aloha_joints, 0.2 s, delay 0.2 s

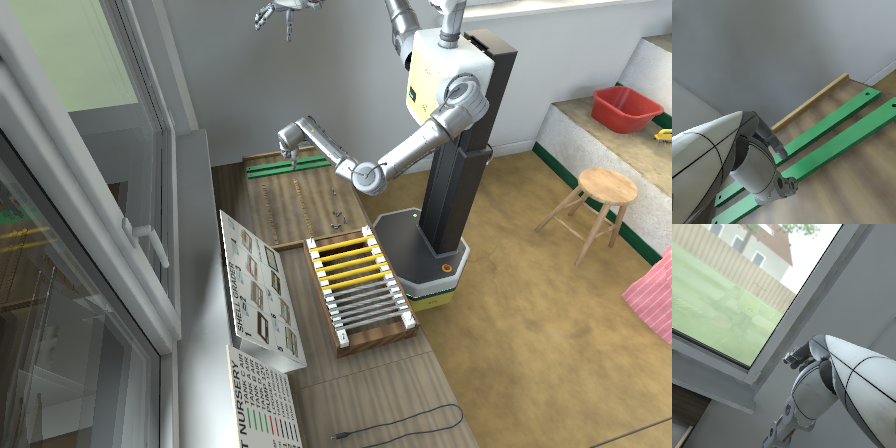R joints -12 128 29 112 -102 43 -115, 589 -355 492, 43 0 -90, 89 -15 43, 104, tips 9 -10 133, 25 112 135, 7 113 135, -11 113 131. L joints 51 12 -51 85 65 -70 -27, 598 -129 51, 0 0 -100, 2 100 0, 17, tips 15 -27 134, 17 -74 135, 7 -47 80, -11 -43 71. Torso joints 731. Base. Camera 810 1207 1101, -20 -66 -73, -96 28 0
[0.896, 0.209, -0.886, 1.486, 1.127, -1.214, -0.468, 0.17, 0.015, -0.027, 0.134, 0.017, -0.074, 0.135, 0.007, -0.047, 0.080, -0.011, -0.043, 0.071, -0.214, 2.230, 0.502, 1.950, -1.778, 0.750, -2.001, 1.00, 0.009, -0.010, 0.133, 0.025, 0.112, 0.135, 0.007, 0.113, 0.135, -0.011, 0.113, 0.131, 0.731, 0.000, 0.000, 0.000]

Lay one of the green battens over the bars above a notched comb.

[0.874, 0.207, -0.898, 1.477, 1.114, -1.194, -0.483, 0.17, 0.015, -0.027, 0.134, 0.017, -0.074, 0.135, 0.007, -0.047, 0.080, -0.011, -0.043, 0.071, -0.215, 2.230, 0.502, 1.950, -1.777, 0.750, -2.002, 1.00, 0.009, -0.010, 0.133, 0.025, 0.112, 0.135, 0.007, 0.113, 0.135, -0.011, 0.113, 0.131, 0.731, 0.000, 0.000, 0.000]
